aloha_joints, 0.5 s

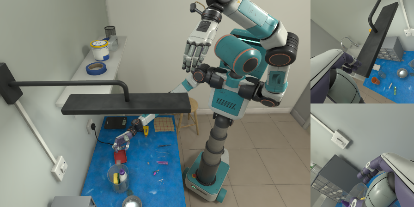R joints 4 36 2 78 137 -15 -11, 588 -409 197, 73 69 -3, 69 -73 -5, 40, tips 15 20 122, 24 75 123, 6 75 123, -9 32 78, -18 32 70. L joints 153 -2 -100 49 115 -98 50, 444 -82 811, 0 0 -100, -100 0 0, 93, tips 15 10 122, 21 -103 119, 4 -105 123, -13 -106 119, -28 -102 98. Torso joints 490. Camera 1004 165 1108, -62 -46 -63, -59 81 -1
[2.663, -0.030, -1.742, 0.853, 2.008, -1.714, 0.878, 1.00, 0.015, 0.010, 0.122, 0.021, -0.103, 0.119, 0.004, -0.105, 0.123, -0.013, -0.106, 0.119, -0.028, -0.102, 0.098, 0.066, 0.630, 0.036, 1.360, 2.391, -0.269, -0.195, 0.43, 0.015, 0.020, 0.122, 0.024, 0.075, 0.123, 0.006, 0.075, 0.123, -0.009, 0.032, 0.078, -0.018, 0.032, 0.070, 0.490]

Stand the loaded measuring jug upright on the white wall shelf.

[2.663, -0.028, -1.742, 0.857, 2.008, -1.713, 0.880, 1.00, 0.015, 0.010, 0.122, 0.021, -0.103, 0.119, 0.004, -0.105, 0.123, -0.013, -0.106, 0.119, -0.028, -0.102, 0.098, 0.368, 0.486, 0.182, 0.647, 2.419, -0.843, -0.593, 0.43, 0.015, 0.020, 0.122, 0.024, 0.075, 0.122, 0.006, 0.075, 0.123, -0.009, 0.032, 0.077, -0.017, 0.033, 0.071, 0.490]
